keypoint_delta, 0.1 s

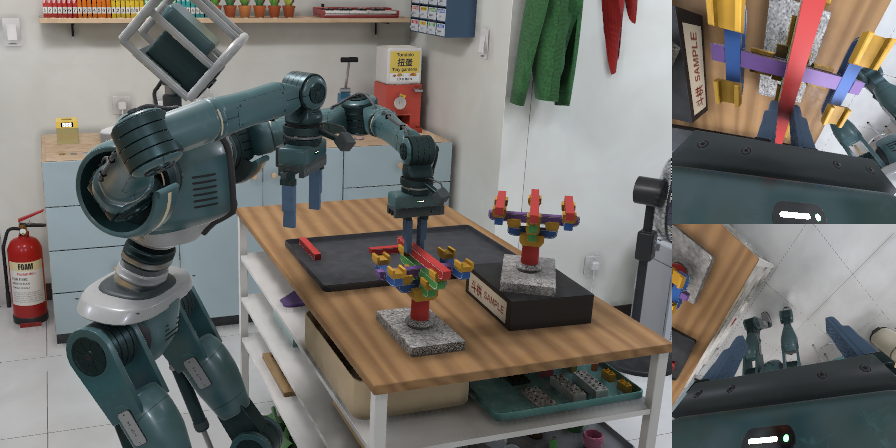R -50 408 1411, 0 100 0, -33 0 -95, 110. L 176 567 1705, 0 100 1, -95 1 -32, 17. Base. Camera 1551, 1 29 96, 100 -2 0

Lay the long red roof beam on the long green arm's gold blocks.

L500502500504500501496500499
